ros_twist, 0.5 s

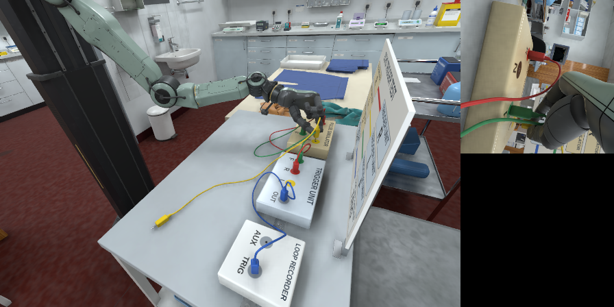R 824 174 83, 60 -68 -43, 78 61 14, 1, tips 18 41 149, 22 67 151, 8 54 76, -14 51 67. Base. Camera 883 -455 433, -42 69 -59, 88 47 -8

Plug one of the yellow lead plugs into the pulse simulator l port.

twist: {linear: {x: -0.001, y: -0.001, z: -0.015}, angular: {x: 0.01, y: -0.01, z: 0.00}}
gripper: {position: 0.001}
thumb: {thumb_x: 0.000, thumb_y: 0.000, thumb_z: 0.000}
index: {index_x: 0.000, index_y: 0.000, index_z: 0.000}
middle: {middle_x: 0.000, middle_y: 0.000, middle_z: 0.000}
ring: {ring_x: 0.000, ring_y: 0.000, ring_z: 0.000}
cmd_vel: {linear: {x: 0.000, y: 0.000}, angular: {z: 0.000}}
